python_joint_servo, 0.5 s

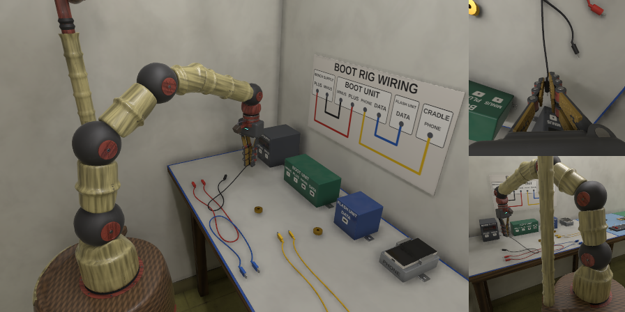R joints -47 10 39 63 0 68 -3, 462 470 902, -1 0 -100, -77 64 0, 10. Torso joints 37. Base. Camera 413 -717 1529, -1 89 -45, 100 0 -2
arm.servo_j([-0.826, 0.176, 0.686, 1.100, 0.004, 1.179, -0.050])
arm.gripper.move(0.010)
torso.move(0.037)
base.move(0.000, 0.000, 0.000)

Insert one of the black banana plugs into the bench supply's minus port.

arm.servo_j([-0.899, 0.330, 0.615, 0.968, 0.006, 1.222, 0.442])
arm.gripper.move(0.000)
